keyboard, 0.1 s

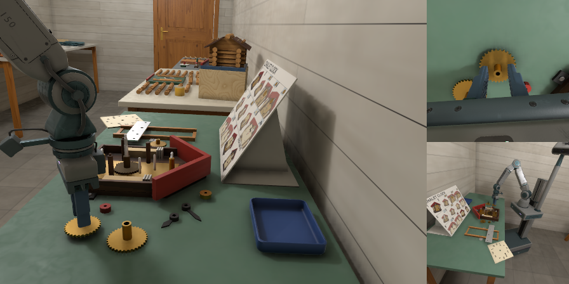R -220 329 491, 0 100 0, -54 0 84, 30. Base. Camera 1186, 2 35 94, 100 -5 0

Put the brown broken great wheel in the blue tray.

> d1 r15 w5 i1 l1
